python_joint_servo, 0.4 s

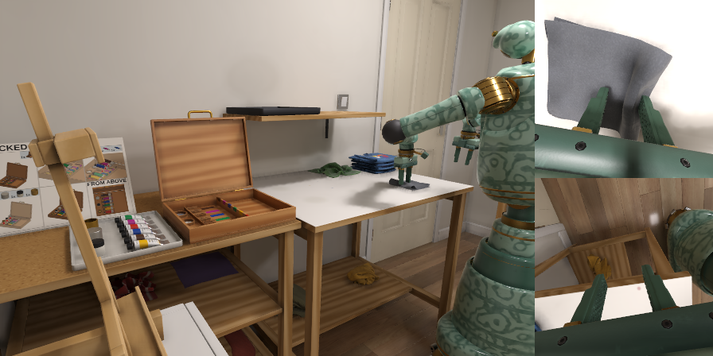R joints 86 61 -100 129 94 -90 9, 380 -247 97, 11 0 -99, -99 1 -11, 46. L joints 69 33 -86 101 95 -96 -82, 437 118 29, 0 -6 -100, -1 100 -6, 40. Torso joints 333. Base. Camera -501 1448 397, 83 -51 -23, -52 -85 0
right.servo_j([1.500, 1.065, -1.753, 2.248, 1.634, -1.579, 0.149])
right.gripper.move(0.046)
left.servo_j([1.202, 0.575, -1.502, 1.764, 1.659, -1.674, -1.433])
left.gripper.move(0.040)
torso.move(0.333)
base.move(0.000, 0.000, 0.000)

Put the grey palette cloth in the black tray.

right.servo_j([1.500, 1.065, -1.754, 2.248, 1.633, -1.579, 0.150])
left.servo_j([1.199, 0.598, -1.500, 1.781, 1.660, -1.672, -1.440])
left.gripper.move(0.054)
base.move(0.000, 0.000, 0.001)
